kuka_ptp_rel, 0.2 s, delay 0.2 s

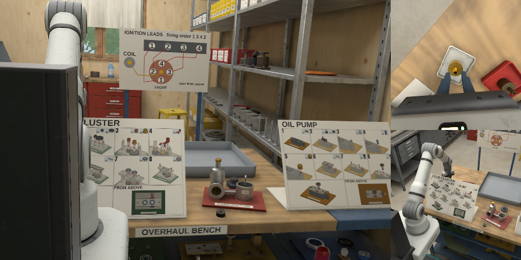R joints -6 46 88 0 46 -47, 659 66 78, -1 0 -100, 80 -60 -1, 26. Torso joints 562. Base. Camera -598 -145 476, 96 -17 -22, -16 -99 5

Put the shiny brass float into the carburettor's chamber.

PTP_REL {A1 -0.05, A2 0.41, A3 0.00, A4 -0.01, A5 -0.36, A6 0.06}
GRIP(22.0)
